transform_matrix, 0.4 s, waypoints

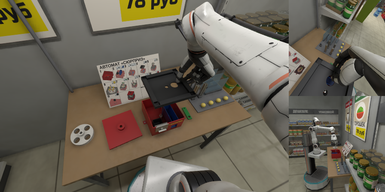R 489 71 314, 2 31 -95, 49 -83 -27, 30, tips 21 41 177, 34 92 178, 9 93 178, -14 60 80, -31 59 72. Base. Camera 16 172 722, 63 12 -77, 19 -98 0
matrix: 0.871 0.490 0.016 0.489 0.461 -0.830 0.315 0.071 0.167 -0.267 -0.949 0.314; gripper: 0.030; thumb: 0.021 0.041 0.177; index: 0.034 0.092 0.178; middle: 0.009 0.093 0.178; ring: -0.014 0.060 0.080; little: -0.031 0.059 0.072
base: 0.000 0.000 0.000

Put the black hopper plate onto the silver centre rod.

matrix: 0.871 0.492 -0.001 0.489 0.462 -0.817 0.344 0.072 0.169 -0.300 -0.939 0.291; gripper: 0.015; thumb: 0.023 0.062 0.172; index: 0.033 0.085 0.176; middle: 0.008 0.084 0.175
